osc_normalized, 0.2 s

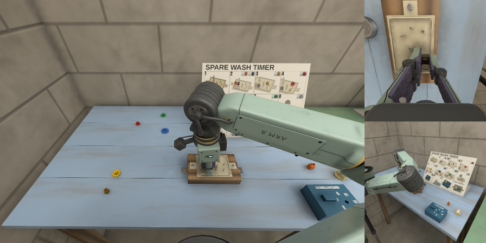R 512 43 62, 8 -13 -99, -94 -34 -3, 13. Base. Camera 235 29 478, 71 26 -65, 35 -94 0

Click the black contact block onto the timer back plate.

[0.000, 0.000, -0.060, 0.000, 0.000, 0.000, 0.99, 0.000, 0.000, 0.000]
